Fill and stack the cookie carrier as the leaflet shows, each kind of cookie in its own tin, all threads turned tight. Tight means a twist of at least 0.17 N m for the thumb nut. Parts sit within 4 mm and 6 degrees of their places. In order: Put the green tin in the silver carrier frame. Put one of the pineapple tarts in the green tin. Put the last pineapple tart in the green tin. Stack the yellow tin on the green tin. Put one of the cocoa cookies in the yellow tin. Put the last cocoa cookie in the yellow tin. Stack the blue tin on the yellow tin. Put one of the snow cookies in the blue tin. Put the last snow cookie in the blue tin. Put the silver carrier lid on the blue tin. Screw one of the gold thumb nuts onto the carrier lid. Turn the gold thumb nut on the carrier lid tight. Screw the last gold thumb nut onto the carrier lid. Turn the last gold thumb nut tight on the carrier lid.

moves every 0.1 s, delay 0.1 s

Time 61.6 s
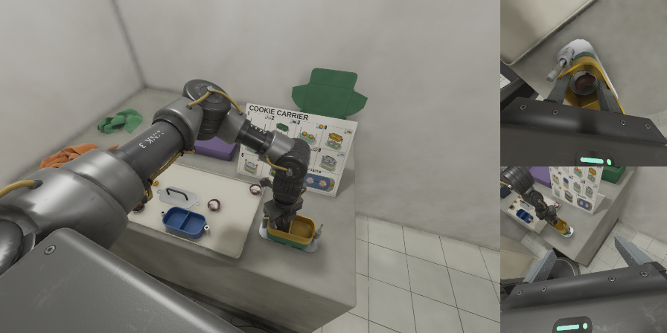C547 R613570281469571564590500543110e656541182 L527661334500600500589500545051e477560348

L500491500e500490501
L500483500
L500478500
L500478500
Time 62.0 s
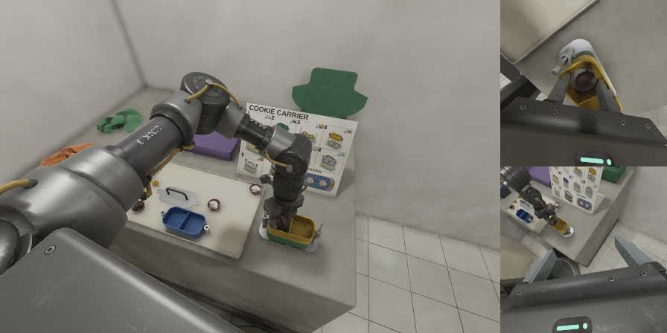C547 R613570281469571564590500543110e656541182 L527656334500600500589500545051e477557348

L500474500
L499469500
L497460500500501500500
L491455501500504500507
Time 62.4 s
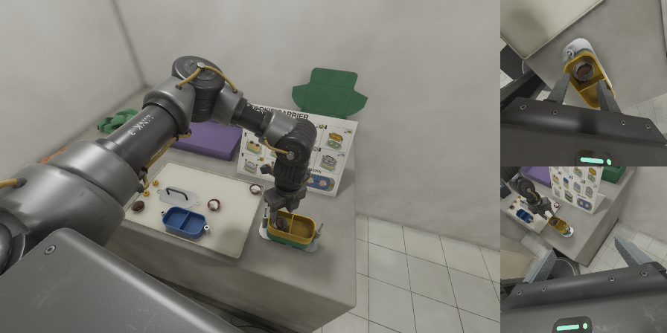C547 R613570281469571564590500543110e656541182 L527644334500600500589500545051e475549349

L475465504500509500500e473470505
L459483507499514500500e461482507
L448500509499517500500e452494508
L446509510500518500500
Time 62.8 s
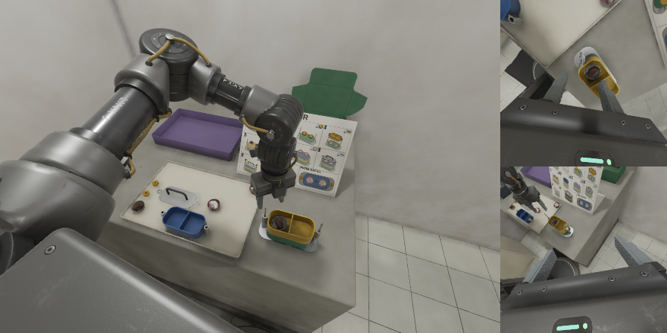C547 R613570281469571564590500543110e655541183 L515632337500600500595500532058e464538351

L446513509500518500500
L448513508500518500500
L449513508500518501500
L448513509500518501500
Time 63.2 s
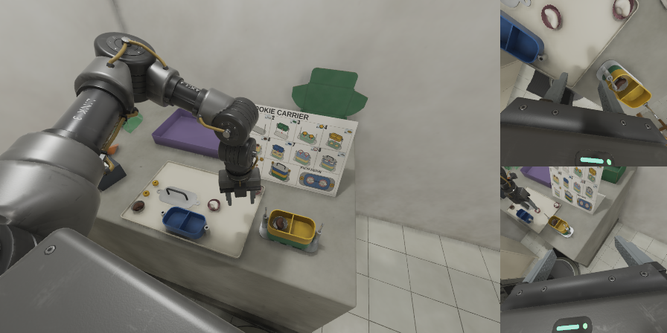C547 R613570281469571564590500543110e656541182 L493637340501600500600499505058e443540353

L448513509500517500500e450506492
L447513509500517500500e448506489
L449512509500518500500e449507486
L447513509500518500500e451507483
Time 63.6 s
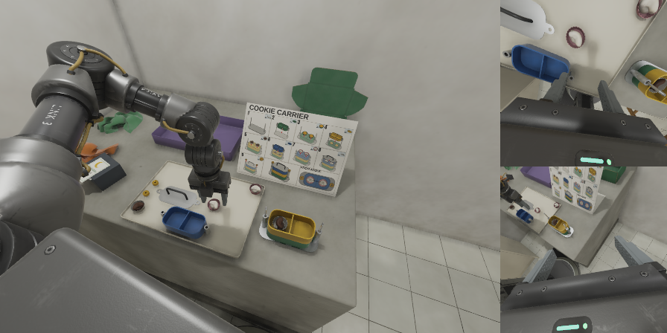C547 R613570281469571564590500543110e656541182 L471643344500600500598500480058e421543350

L448513509500518500500e451509480
L448512509500518500500e450514476
L447513509500518501500
L447513509500518500500
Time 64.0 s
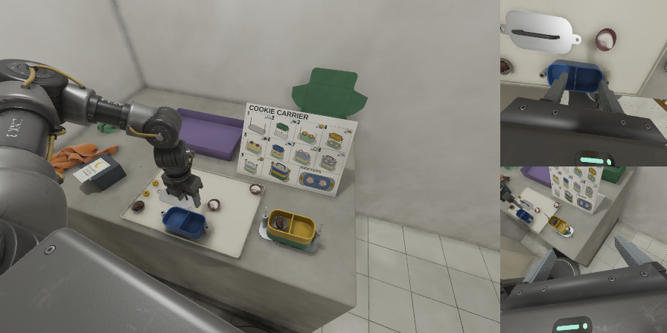C547 R613570281469571564590500543110e656540182 L449648348500600500590500456058e400547341

L448512509500518500500
L449512508501518500500
L448513509501518500500
L447513509500518500500
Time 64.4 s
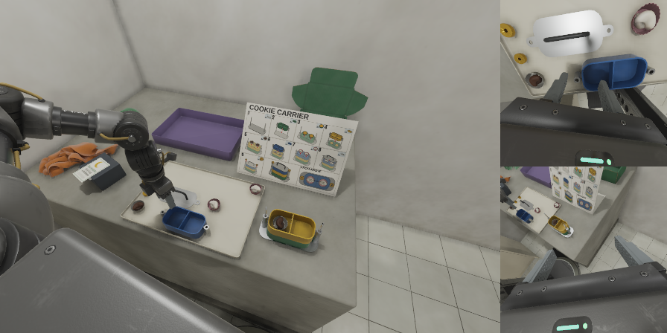C547 R613570281469571564590500543110e656541182 L428653352500600500575500434058e383551330

L448513509500518500500
L450512509501518500500
L456510507501515501500
L466508506500511501500
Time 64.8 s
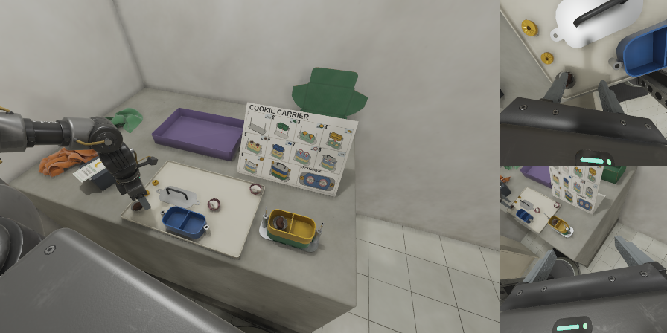C547 R613570281469571564590500543110e656541182 L406658355501600500556500417058e373553319

L481504503500507500500
hold
hold
L501500500
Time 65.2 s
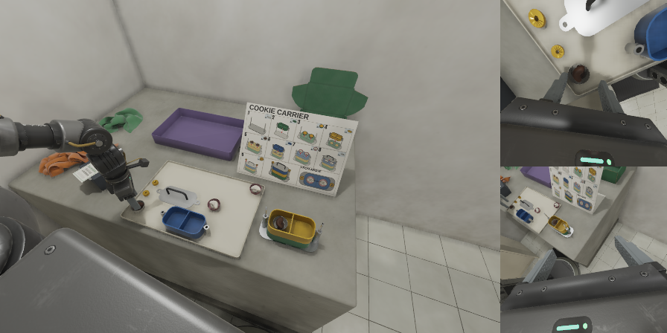C547 R613570281469571564590500543110e656541182 L399660356500600500549500413058e371554316

hold
L497506501
L493516504
L492524504
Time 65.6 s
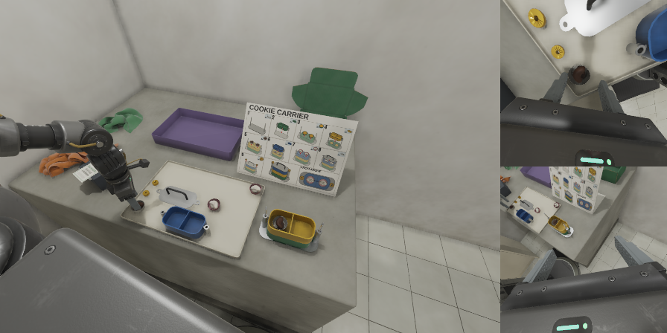C547 R613570281469571564590500543110e656541183 L398662357500600500549500413058e371554317

L495525503
L498519501
L500508500
hold
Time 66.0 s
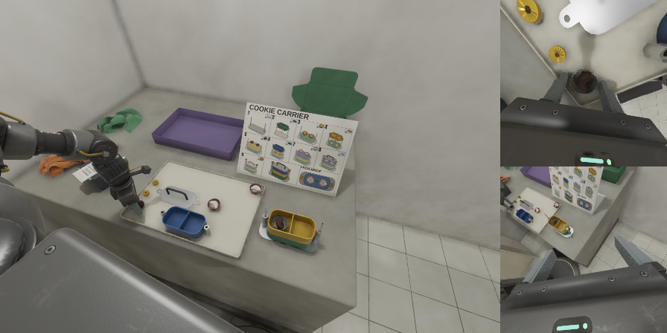C547 R613570281469571564590500543110e656541182 L397671358500600500549500413058e374557320

hold
L500500500500500500497
L500500500500500500496
hold
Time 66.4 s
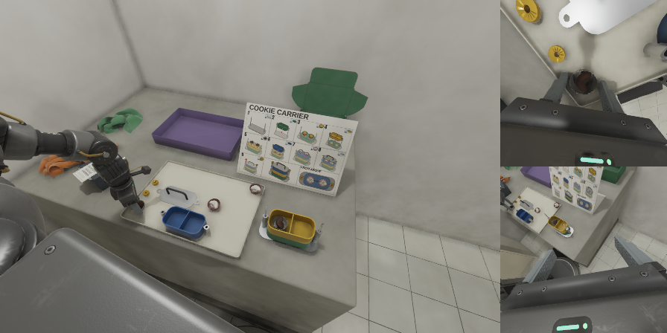C547 R613570281469571564590500543110e656541183 L397671358500600500549500413054e374557321

L500500500500500500497
hold
L500500500500500500497
hold
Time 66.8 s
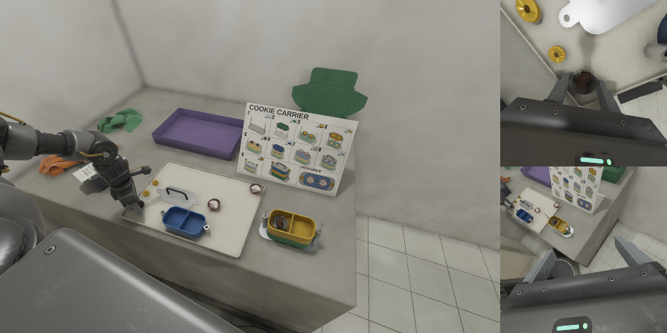C547 R613570281469571564590500543110e656541183 L397671358500600500549500413049e374557320

L500500500500500500497
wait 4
L500486500
L503472499
L516465497
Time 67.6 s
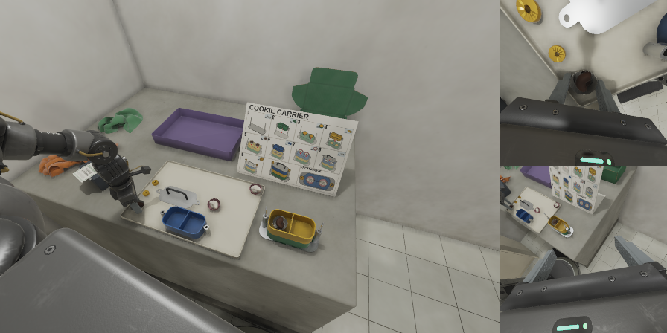C547 R613570281469571564590500543110e656541182 L397669358500600500549500413047e374556319

L530467493
L544475491
L551484491
L555488490
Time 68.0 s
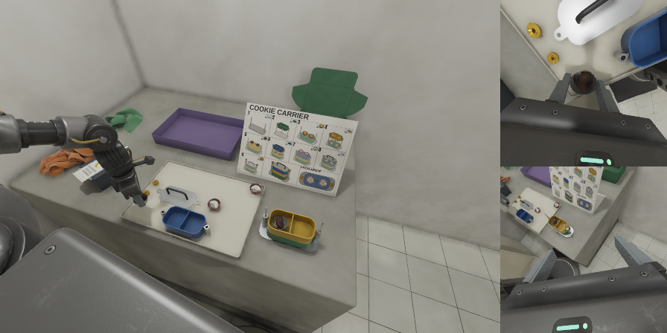C547 R613570281469571564590500543110e656541183 L408656356500600500549500413047e372553318

L554489489499501500500
L555489489
L554489489
L555488489
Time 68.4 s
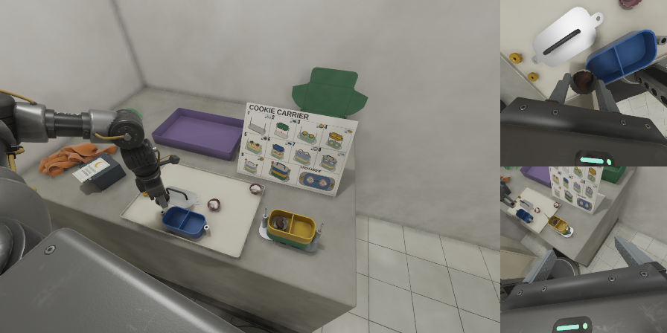C547 R613570281469571564590500543110e656541182 L430651351500600500548500412047e382552329

L555488489500501500500
L555489490
L554489490
L554488489e551493525
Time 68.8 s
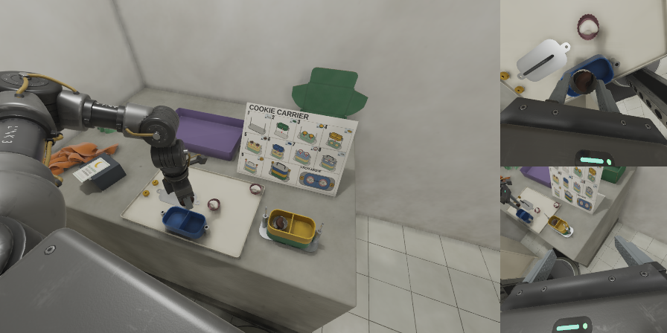C547 R613570281469571564590500543110e656541183 L453646347500600500547500412047e399551341

L554488489e553490522
L555488489e559487518
L554489489500501500500e560485514
L554488490e559484510
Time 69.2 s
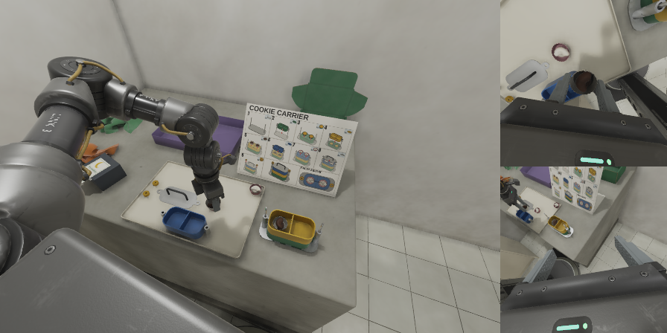C547 R613570281470571564590500543110e656541182 L476642342500600500547500412047e422548350

L554488489
L554488489
L554489489
L553488490500501500500e556482494
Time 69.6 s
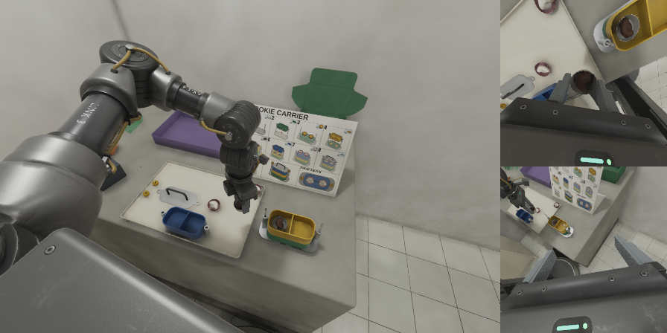C547 R613570281469571564590500543110e656541182 L499637338500600500547500412047e446543353

L554488489e556479490
L554488489500501499500
L554489489
L553491490
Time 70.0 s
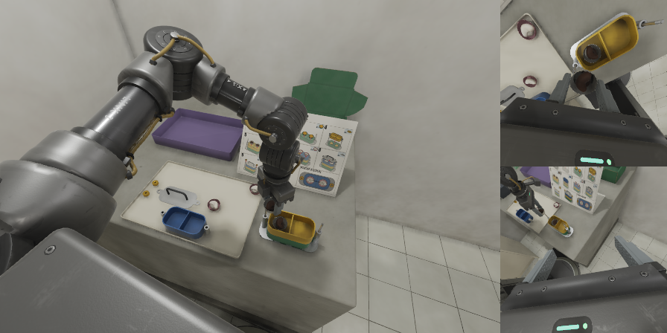C547 R613570281469571564590500543110e656541182 L521632333500600500546500411047e469537350

L549497491
L539512492
L526527495
L511535498
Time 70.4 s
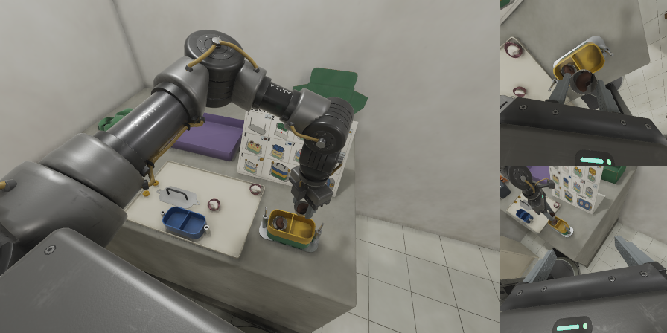C547 R613570281469571564590500543110e656541183 L542632330500600500546500411047e487538343

L503537500
L499532500
L499525500
L499514500
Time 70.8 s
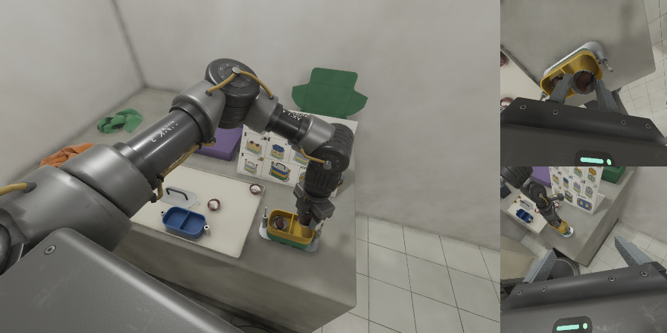C547 R613570281469571564590500543110e656541182 L545646329500600500546500411047e492549341

L500505500
hold
hold
hold
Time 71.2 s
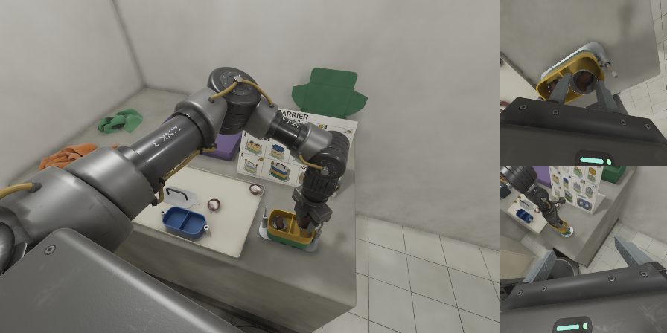C547 R613570281469571564590500543110e656541183 L545650329500600500546500411047e492552341

L499507500
L499514499
L500517499500501501500e506509496
L500516499
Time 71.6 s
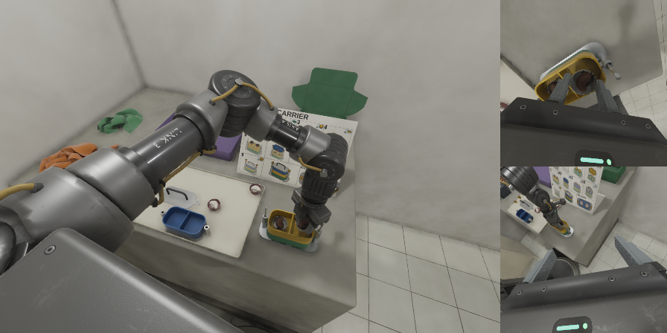C547 R613570281469571564590500543110e656541182 L545652329500600500546500411047e492554341

L500517500
L499517500500500500504
L500510500
hold
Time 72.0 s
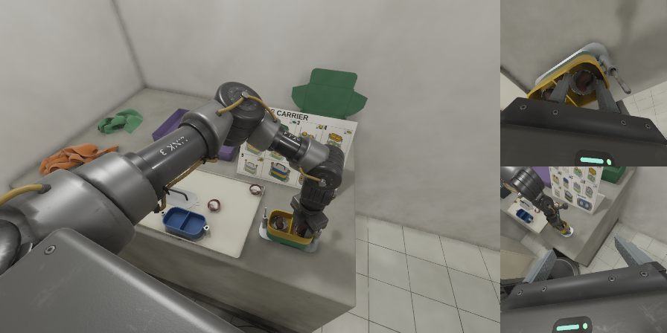C547 R613571281469571564590500543110e656541182 L545660329499600500545500411047e494559340

hold
hold
hold
hold
L499491501
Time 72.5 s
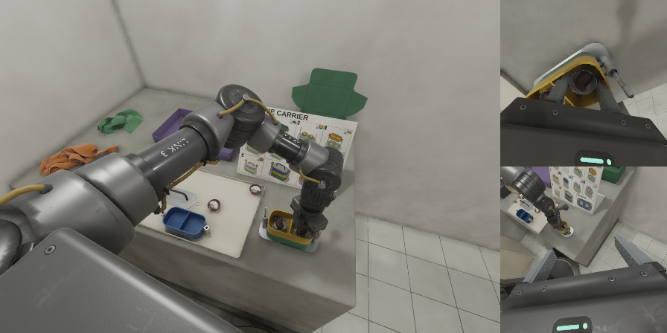C547 R613571281469571564590500543110e656541182 L545661329500600500545500411051e494559340

L499483500
L500479500
L500478500
L500474500
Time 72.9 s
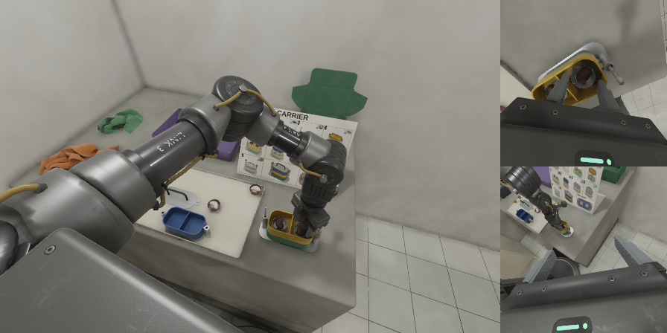C547 R613571281469571564590500543110e656541182 L545654329500600500545500411051e494555340

L499468501500499500500
L493460503501498499500
L484457507502497498497
L469470515504493496500
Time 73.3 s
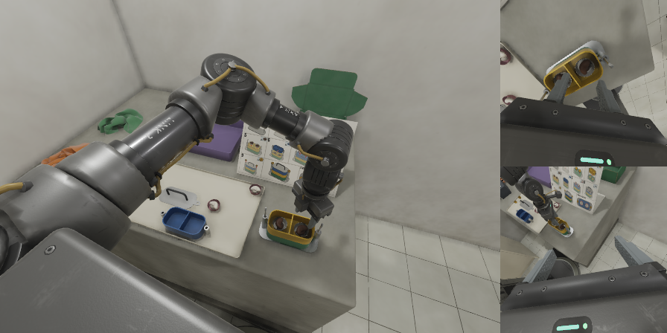C547 R613571281469571564590500543110e655541182 L543640329501600501546501411051e490546342

L457487521506490494500e452487518
L450498525507488494497e445493518
L449502525507488494500
L449503525507488494497
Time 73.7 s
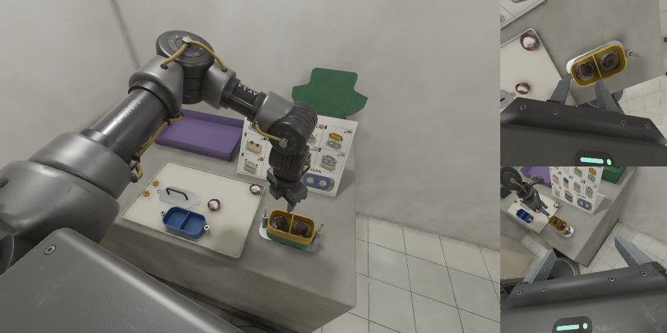C547 R613570281469571564590500543110e656541182 L526634338508599511559504419045e472539349

L449502524507489493500
L450502524508489494497
L449502524508488494500e442503500
L449502525507488494497e438504496
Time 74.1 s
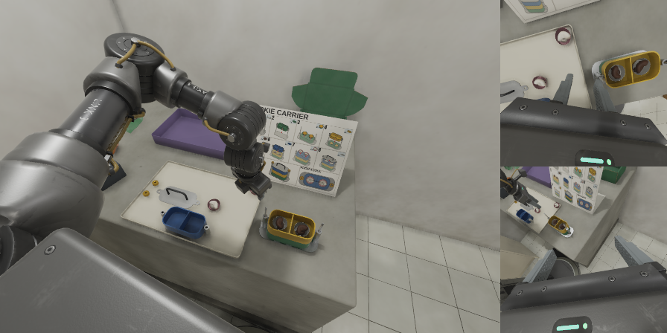C547 R613570281469571564590500543110e656541182 L504635348514596524572506431039e447540353

L448503524507488494500e436508492
L448505520508488494497e437511487
L447508515508488493500
L448513505507489494497
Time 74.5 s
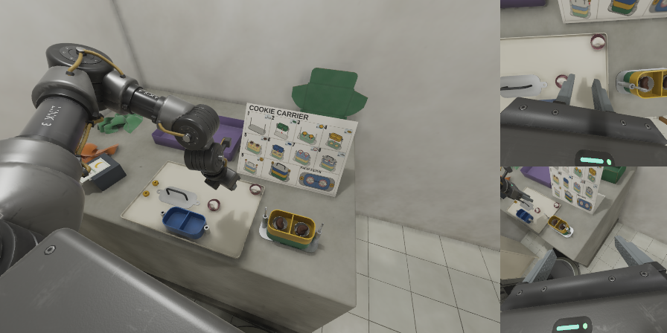C547 R613570281469571564590500543110e656540182 L483636358518591537583505445033e421543350

L449518495507490494500
L455523485506492495497
L460526477505493496500
L466526473504494496500
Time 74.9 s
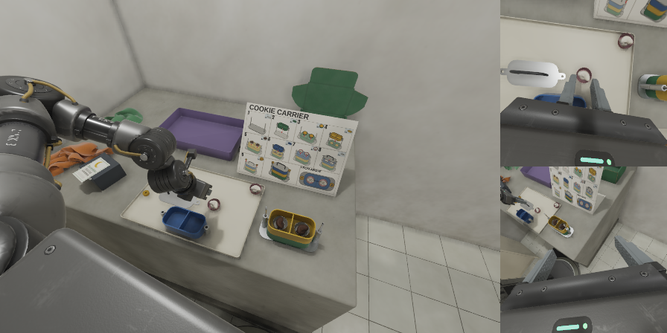C547 R613570281469571564590500543110e656541182 L463644354520586547590503457027e395554339

L470525472503495496500
L474522475503496497500
L477519478503496498500
L483512486503497498500
